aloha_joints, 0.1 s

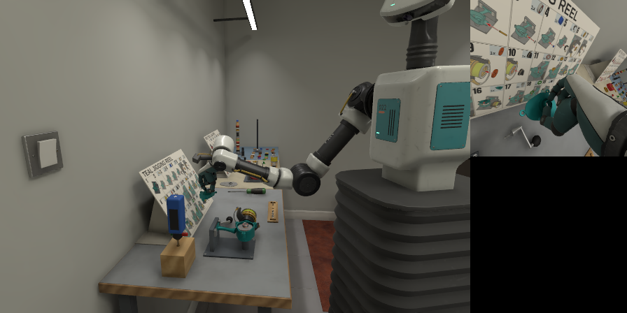R joints 30 9 82 -24 -91 52, 545 -386 933, -1 -2 -100, 49 -87 1, 5, tips 18 32 106, 18 60 108, 7 45 63, -10 43 56, -22 42 51. Torso joints 390. Base. Camera 561 651 1300, -12 -97 -21, -99 13 -2
[0.532, 0.158, 1.436, -0.412, -1.585, 0.913, 0.06, 0.018, 0.032, 0.106, 0.018, 0.060, 0.108, 0.007, 0.045, 0.063, -0.010, 0.043, 0.056, -0.022, 0.042, 0.051, 0.390, 0.000, 0.000, 0.000]

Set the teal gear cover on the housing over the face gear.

[0.565, 0.102, 1.424, -0.466, -1.607, 0.907, 0.00, 0.018, 0.035, 0.104, 0.019, 0.054, 0.105, 0.007, 0.045, 0.063, -0.010, 0.043, 0.055, -0.022, 0.042, 0.051, 0.390, 0.000, 0.000, 0.000]
